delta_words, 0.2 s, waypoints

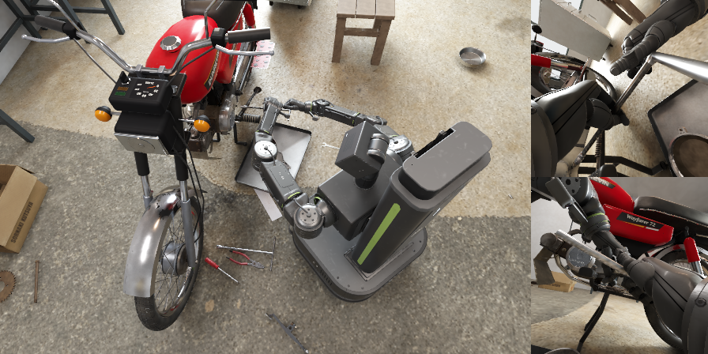R -17 1308 1062, -87 43 -24, -50 -79 36, 0, tips 53 81 66, 19 39 56, 4 40 52, -10 37 46, -25 37 42. L -74 1296 1064, -29 95 12, -17 7 -98, 0, tips 10 -46 97, 18 -23 94, 5 -39 52, -8 -36 47, -19 -35 43. Base. Camera 1551, -7 88 47, 100 7 0

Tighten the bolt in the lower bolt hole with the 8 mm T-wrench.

R left 12 up 3 away 5 tipaway 1t500499501i500500495m500501496r500502497l500501499 L left 11 up 4 away 4 tipaway 0t507475482i506519479m500501502r500500500l501501501 B500500500
